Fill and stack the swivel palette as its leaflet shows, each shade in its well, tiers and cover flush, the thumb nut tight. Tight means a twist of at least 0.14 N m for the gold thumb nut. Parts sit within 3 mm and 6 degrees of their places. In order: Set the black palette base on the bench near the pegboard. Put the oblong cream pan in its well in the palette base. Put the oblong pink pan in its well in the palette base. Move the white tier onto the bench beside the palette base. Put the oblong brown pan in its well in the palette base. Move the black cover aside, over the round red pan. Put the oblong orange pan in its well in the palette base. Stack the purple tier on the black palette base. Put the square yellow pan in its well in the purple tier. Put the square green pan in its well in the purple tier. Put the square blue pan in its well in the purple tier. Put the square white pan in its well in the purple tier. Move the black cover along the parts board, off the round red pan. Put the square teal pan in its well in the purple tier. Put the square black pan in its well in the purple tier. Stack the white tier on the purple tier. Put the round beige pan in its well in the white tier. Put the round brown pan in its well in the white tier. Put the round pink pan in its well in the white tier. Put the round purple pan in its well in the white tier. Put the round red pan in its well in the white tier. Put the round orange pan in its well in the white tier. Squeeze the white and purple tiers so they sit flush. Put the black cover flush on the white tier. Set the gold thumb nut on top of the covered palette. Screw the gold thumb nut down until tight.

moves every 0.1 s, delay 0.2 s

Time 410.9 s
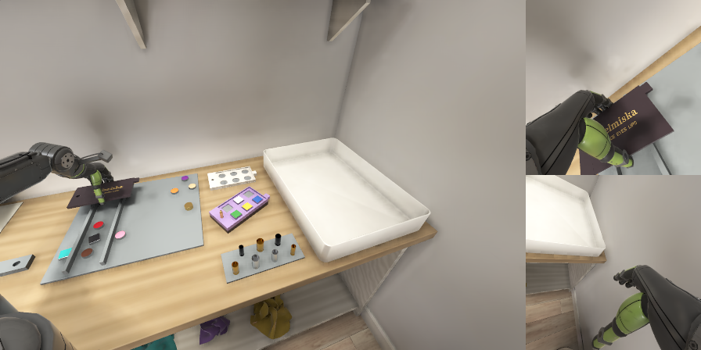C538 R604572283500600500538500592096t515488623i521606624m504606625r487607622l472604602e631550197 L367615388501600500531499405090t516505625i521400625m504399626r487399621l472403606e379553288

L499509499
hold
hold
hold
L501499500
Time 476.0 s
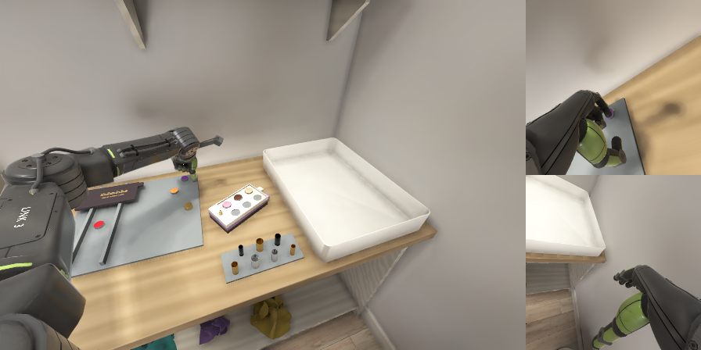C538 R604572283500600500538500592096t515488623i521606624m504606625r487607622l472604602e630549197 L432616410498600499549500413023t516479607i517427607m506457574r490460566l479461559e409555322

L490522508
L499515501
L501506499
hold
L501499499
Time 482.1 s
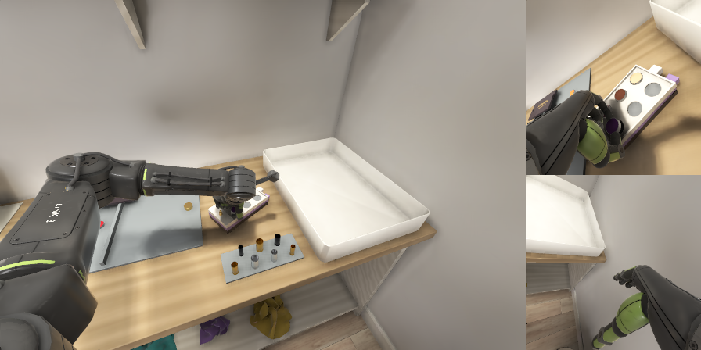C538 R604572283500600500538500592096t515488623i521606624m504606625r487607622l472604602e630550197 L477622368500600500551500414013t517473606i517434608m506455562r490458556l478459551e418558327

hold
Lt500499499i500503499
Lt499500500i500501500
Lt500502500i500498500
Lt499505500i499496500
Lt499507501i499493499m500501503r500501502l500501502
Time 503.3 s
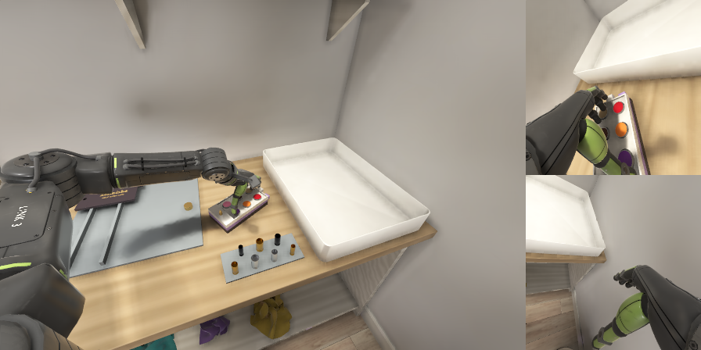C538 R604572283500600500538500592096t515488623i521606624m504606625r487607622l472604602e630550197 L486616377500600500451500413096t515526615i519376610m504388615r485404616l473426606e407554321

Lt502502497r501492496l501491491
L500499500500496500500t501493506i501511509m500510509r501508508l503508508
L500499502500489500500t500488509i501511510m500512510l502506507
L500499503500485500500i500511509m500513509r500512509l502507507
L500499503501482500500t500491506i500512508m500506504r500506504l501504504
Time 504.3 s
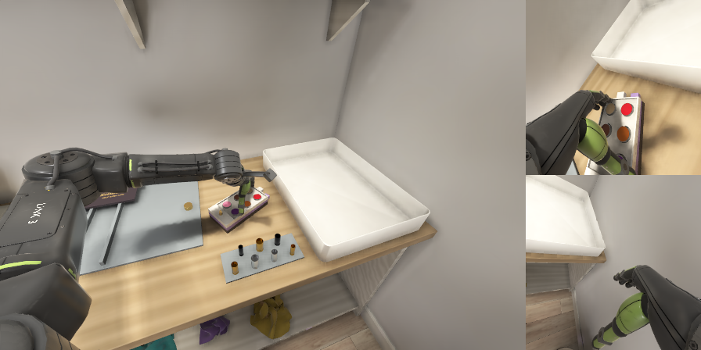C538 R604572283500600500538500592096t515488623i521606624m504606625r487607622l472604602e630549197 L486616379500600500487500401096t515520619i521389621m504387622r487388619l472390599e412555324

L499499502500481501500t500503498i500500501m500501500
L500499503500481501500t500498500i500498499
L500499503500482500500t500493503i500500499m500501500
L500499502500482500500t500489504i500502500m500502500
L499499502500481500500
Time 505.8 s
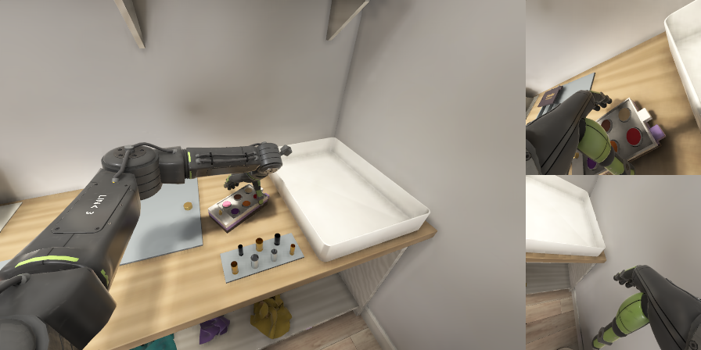C538 R603572283500600500538500592096t515488623i521606624m504606625r487607622l472604602e630549197 L486618386500600500572500431096t515517621i521390622m504389623r487389619l472391599e437557333

L499506499
L499502499
hold
hold
hold
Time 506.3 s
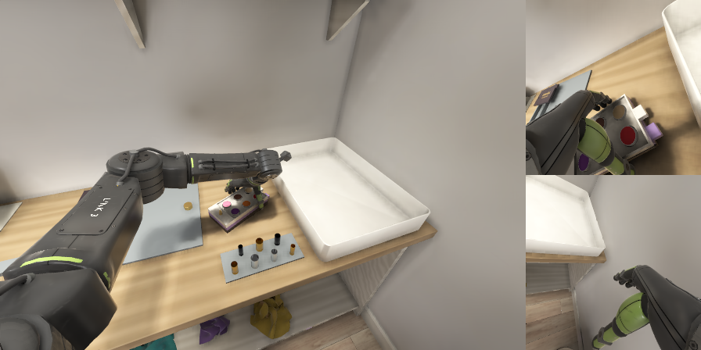C538 R603572283500600500538500592096t515488623i521606624m504606625r487607622l472604602e630549197 L486623386500600500572500431096t515517621i521390622m504389623r487389619l472391599e438560333

Lt500489504i500512504m500512503r500512502l500511507
Lt500488504i500513504
Li500511503
Lt500505498i500502501m500505500r500505501l500502501
Lt500501500i500503501m499500500r500505501l500502501
Lt500495501i500506501m500501500r500502501l500502501
Lt500486503i500508501
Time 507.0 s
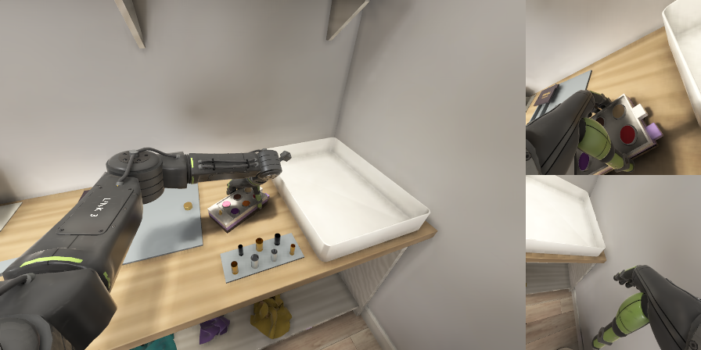C538 R603572283500600500538500592096t515488623i521606624m504606625r487607622l472604602e630549197 L486623386500600500572500431095t515510623i521399625m504399626r487400621l472402606e438560333

Lt500486503i500506501m500503500
Lt500484504i500511501m500508500l500505502
Li500512501r500501500
hold
Li500510501m500506500l501502501
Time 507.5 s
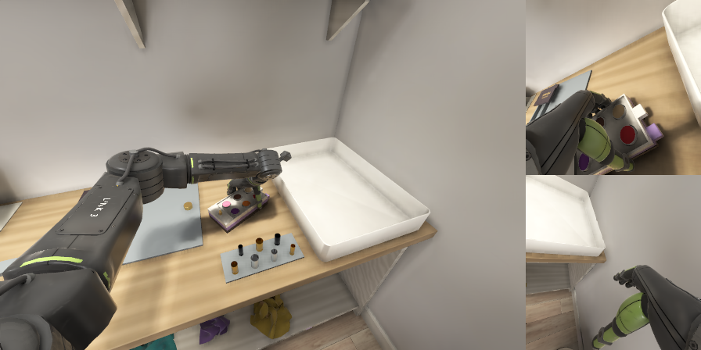C538 R603572283500600500538500592096t515488623i521606624m504606625r487607622l472604602e630549197 L486623386500600500572500431094t516510623i521401625m504401625r487401622l472404607e438560333

hold
Lt500492502i500505501m500503500l500501500
Lt500501500i500501500m500501500r500501500l499500500
Lt500502499i500498500m500498500r500498500l499498499
Lt500506497i500496500m500496500r500496500l499495498
L500498499t500508495i500489497m500488497r500488498l499487493
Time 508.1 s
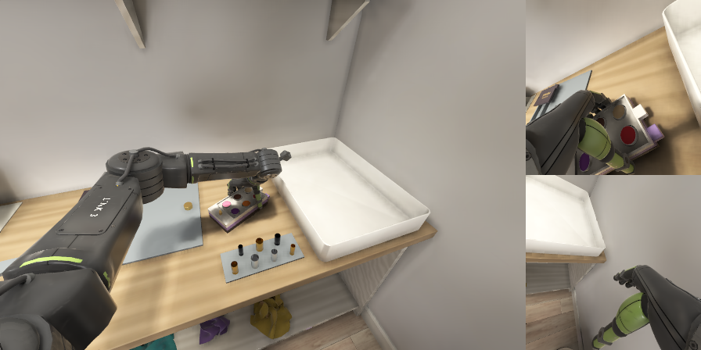C538 R603572283500600500538500592096t515488623i521606624m504606625r487607622l472604602e630549197 L486623386500600500572500431096t516513623i521401625m504401625r487401622l472407608e438560333

L499496499t500507496i500489497l500487493
L499491500t499500500i500493497m500493498r500493498l501491495
L498487500t500497502i500498499l500496497
L499485500l499497498
L499485500l499497498
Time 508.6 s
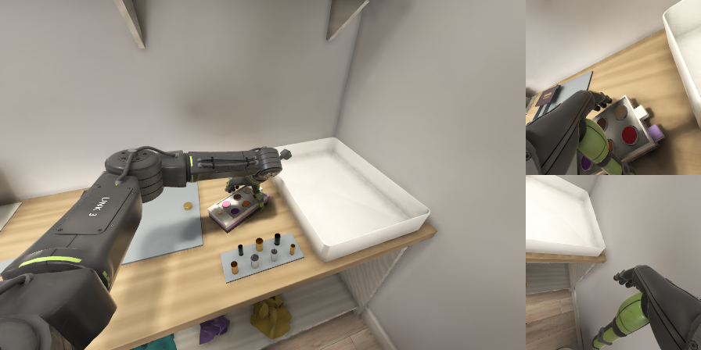C538 R603572283500600500538500592096t515488623i521606624m504606625r487607622l472604602e630549197 L486620386500600500572500431096t515519620i521389622m504389623r487389620l473394601e438559333

L499488499l499498498
Ll500498498
Ll500498499
hold
hold
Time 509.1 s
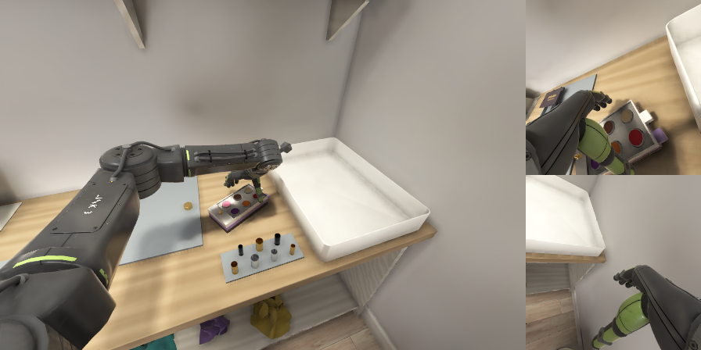C538 R603572283500600500538500592096t515488623i521606624m504606625r487607622l472604602e630549197 L486615386500600500572500431096t516517621i521390622m504389623r487389620l473394601e437557333

L497491500t500495502i500505502m500505502r500505502l500504503
L491484500
L475485500i500504502m500504502e479490496
L457490500t499497501i500499500m500499500e464492491
L443494501500503500500t499500501i500501501m500500501e452493485
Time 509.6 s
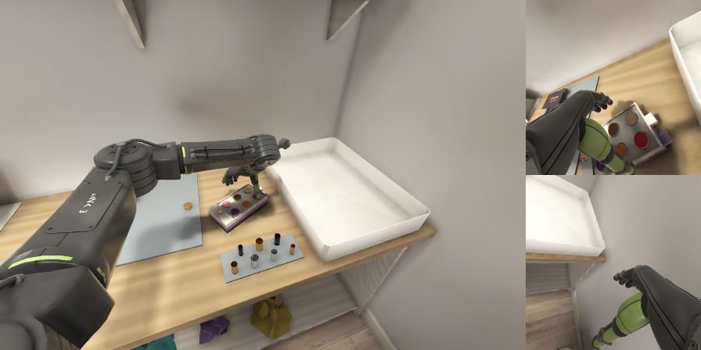C538 R603572283500600500538500592096t515488623i521606624m504606625r487607622l472604602e630549197 L484612386500600500572500430096t516513622i521394623m504394625r487393621l472395602e435555333

L436498502500506500500t500499501i499500500m500502501
L433499502500508500500t500494501i499503501m500504501
L433499502499510500500t501500500i500501500m500501500
L433499502499511500500t500497501i500503501m500501500
L434499501500510500500t500504499i500500501m500498499
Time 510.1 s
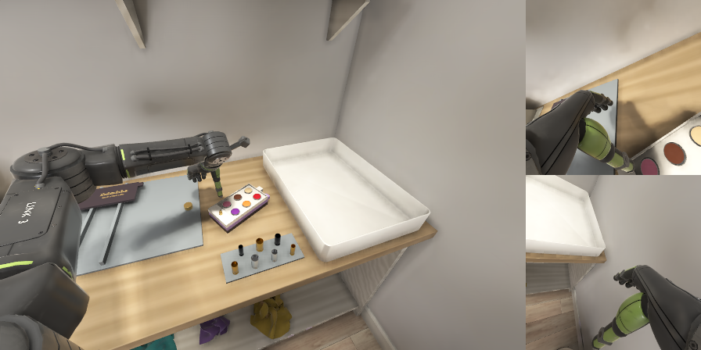C538 R604572283500600500538500592096t515488623i521606624m504606625r487607622l472604602e630549197 L452610387500600500565500424096t515508624i521395624m504396626r487394622l472396602e411553323

L434499501500510500500
L434499501500510500500i500499500
L434499502500510500500m500499500
L435498502501511500500
L434498501501511500500
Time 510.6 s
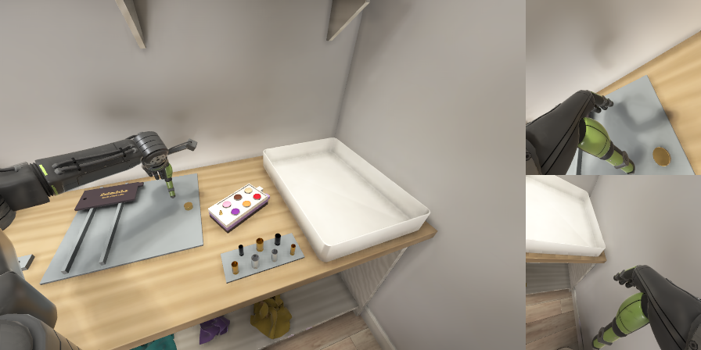C538 R604572283500600500538500592096t515488623i521606624m504606625r487607622l472604602e630550197 L417610388500600499549500413096t515512623i521396625m504394625r487394622l472396602e389553304

L434499501500510500500
L434498502500508500500
L436499502500507500500
L444504501
L455509501501502501500
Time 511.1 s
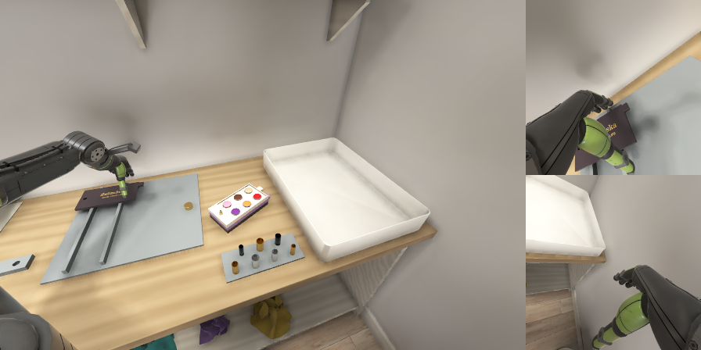C538 R604572283500600500538500592096t515488623i521606624m504606625r487607622l472604602e631550197 L382610390500600500533499406096t515512623i521395624m504394625r487394622l472396602e381553292

L474514501
L491515500
L500510499
L501502499
hold
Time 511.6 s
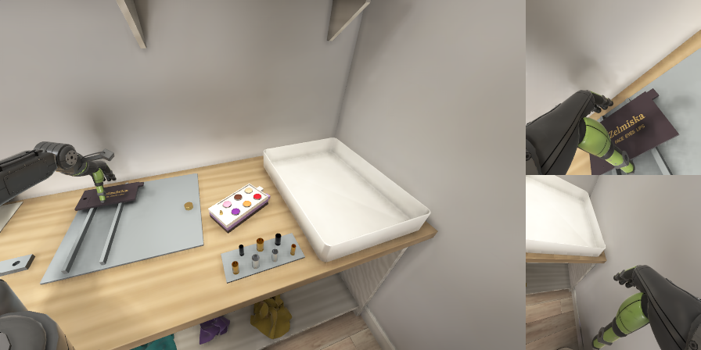C538 R604572283500600500538500592096t515488623i521606624m504606625r487607622l472604602e631550197 L366616390500600500530500405096t515512623i521395624m504394625r487394622l472396602e382553293

hold
hold
hold
L502498500
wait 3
L502503499
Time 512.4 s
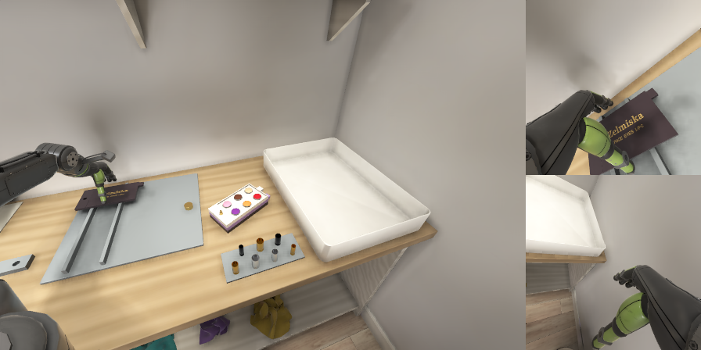C538 R604572283500600500538500592096t515488623i521606624m504606625r487607622l472604602e631549197 L366617390500600500530500405096t515512623i521395624m504394625r487394622l472396602e382554293

L502507499
L502510499
L501510500
L501509500
L501506500
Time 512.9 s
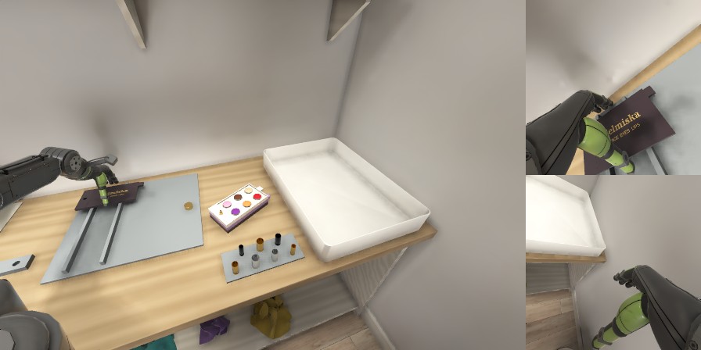C538 R604572283500600500538500592096t515488623i521606624m504606625r487607622l472604602e631549197 L366620390500600500530500405096t515512623i521395624m504394625r487394622l472396602e382554293

hold
L501500499
hold
hold
Lt500491501i500505501m500505500r500506500l500503502
Lt500487501i500512501m500511500r500512500l500508504
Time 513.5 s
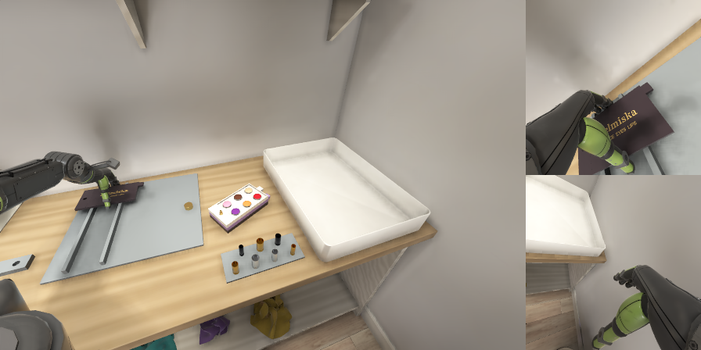C538 R604572283500600500538500592096t515488623i521606624m504606625r487607622l472604602e631550197 L366623390500600500530500405096t515512623i521395624m504394625r487394622l472396602e383555294

Li500512500m500513500r500512500
Lt500492503i500503501m500500501r500501500l500504502
Lt499476507i500507503m500500501r500502501
Lt500462506i500514504m500504501r501504501
L501498500t500460503i500520503m500509500r501505501
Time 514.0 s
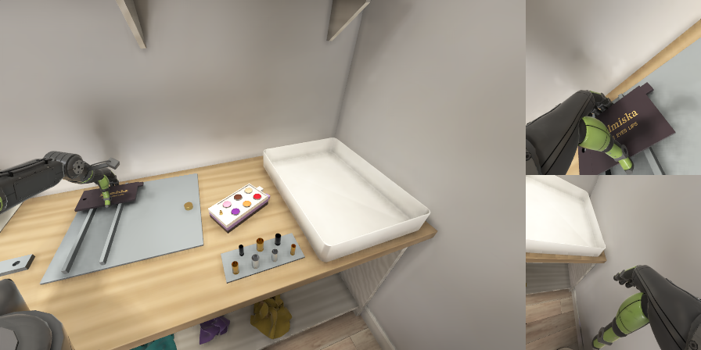C538 R604572283500600500538500592096t515488623i521606624m504606625r487607622l472604602e631549197 L366623390500600500530500405094t516510621i521401625m504401625r487401621l472403606e382555294

L500491500i500522503m500510500r501506501
L501480500
L506467499i499522503
L512459498500499500500
L526465497500497500500
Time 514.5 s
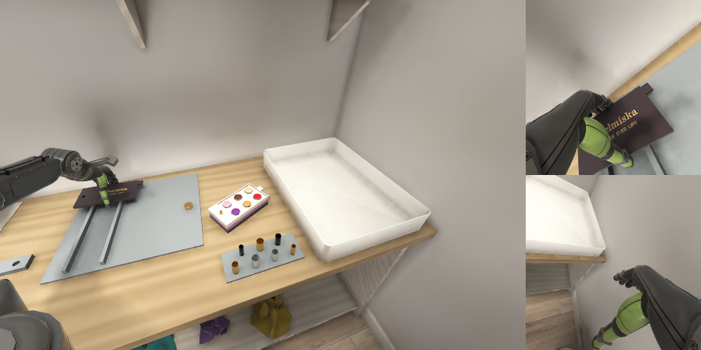C538 R604572283500600500538500592096t515488623i521606624m504606625r487607622l472604602e631549197 L367619390500600500530500405091t516505625i521399625m504399625r487399621l472403606e382554293

L539477496500495500500
L547489495500494500500
L550496495500493500500
L551499494499492500500
L551499494499492500500
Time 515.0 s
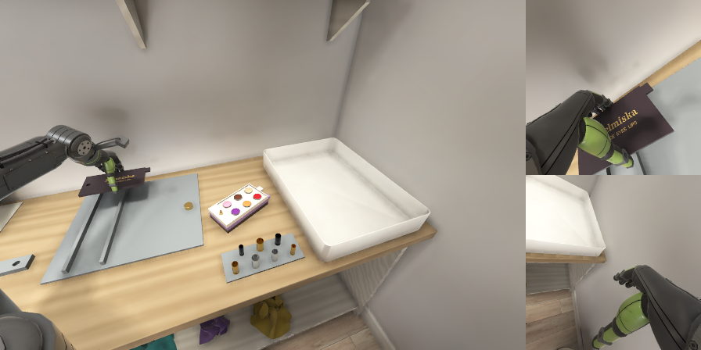C538 R604572283500600500538500592096t515488623i521606624m504606625r487607622l472604602e631550197 L382605389500600500536500407091t516505625i521399625m504399625r487399621l472403606e380552290

L550499494500492500500
L550499494500492500500
L549498494500492500500
L549498495500492500500e516501525
L550499495500492500500e520499528
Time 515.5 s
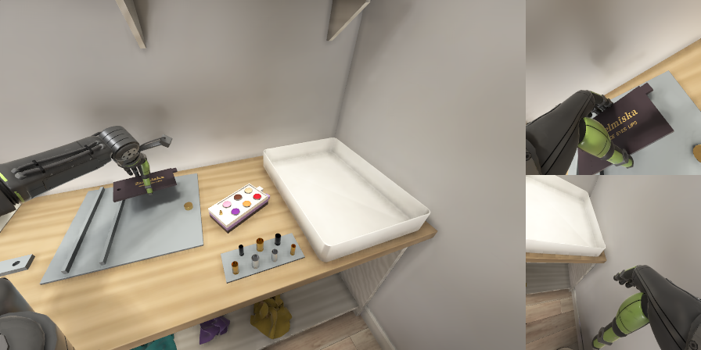C538 R604572283500600500538500592096t515488623i521606624m504606625r487607622l472604602e630549197 L408605386500600500550500413091t516505625i521399625m504399625r487399621l472403606e384553297

L550498494500492500500
L550499494499492500500
L550499494499492500500
L549499494500492500500
L549499494500492500500t499464501m501510500r500507501
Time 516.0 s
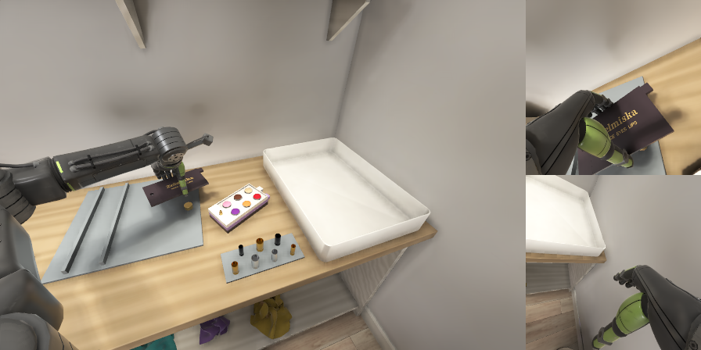C538 R604572283500600500538500592096t515488623i521606624m504606625r487607622l472604602e630549197 L435605383500600500562501422091t516505625i521399625m504399625r487399621l472403606e394554310

L549499494500493500500e537501526
L548500494500495500500e537499523
L545504494
L540511494
L524515496
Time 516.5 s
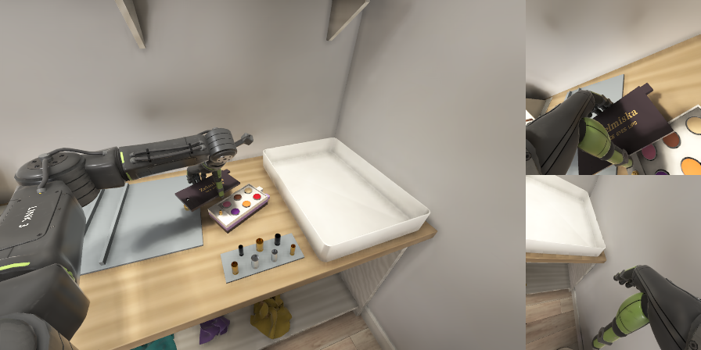C538 R604572283500600500538500592096t515488623i521606624m504606625r487607622l472604602e630549197 L461605380499600500572501431091t515505625i521399626m504399625r487399621l472403606e413555325

L508516498
L500510499500500499500
hold
hold
hold
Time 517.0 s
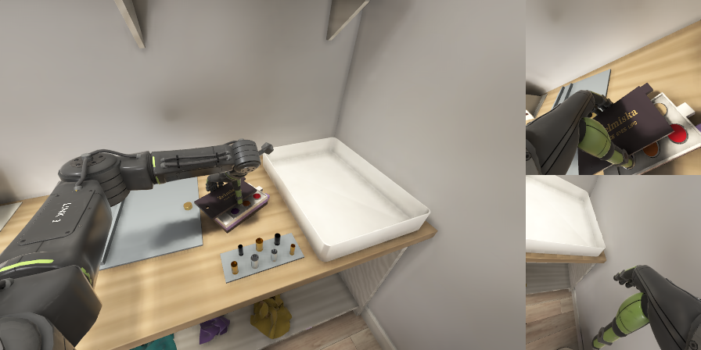C538 R603572283500600500538500592096t515488623i521606624m504606625r487607622l472604602e630549197 L472612379500600500573500431091t515505625i521399626m504399625r487399621l472403606e422559328

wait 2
L498499499
hold
L498499499
Lt499465502r501508501
hold
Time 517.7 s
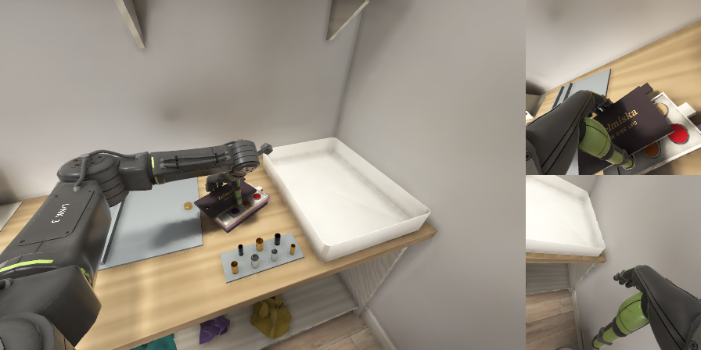C538 R603572283500600500538500592096t515488623i521606624m504606625r487607622l472604602e630549197 L472612379500600500573500431091t515505625i521399626m504399625r487399621l472403606e421559328

hold
L505499500
L510499501500500499500
L516500502500501498500
L519501502500501498500
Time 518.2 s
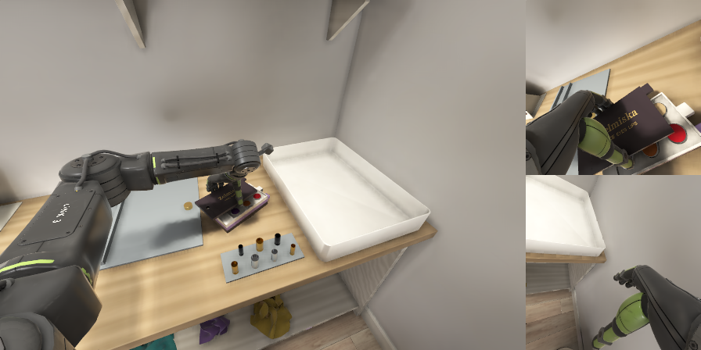C538 R604572283500600500538500592096t515488623i521606624m504606625r487607622l472604602e630549197 L473612379500600500573500431091t515506625i521400626m504400625r487400621l472403606e422559329

L516504501
L510507500500500499500
L504508500
L500506499
L499503499
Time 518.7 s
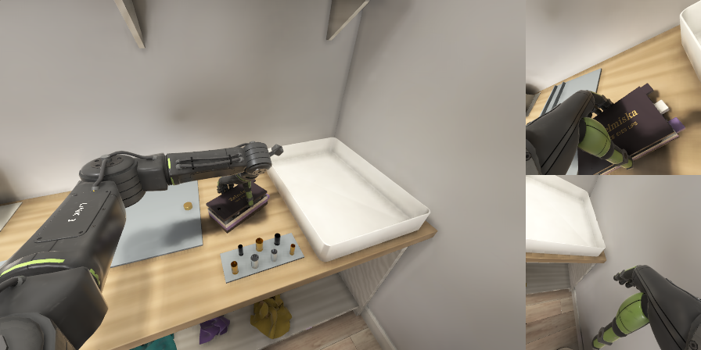C538 R603572283500600500538500592096t515488623i521606624m504606625r487607622l472604602e630549197 L481615380503600499572498431091t515506625i521400626m504400625r487400621l472403606e428561330

hold
hold
hold
L499499499501500499500
L499499500
L500499500501500499500
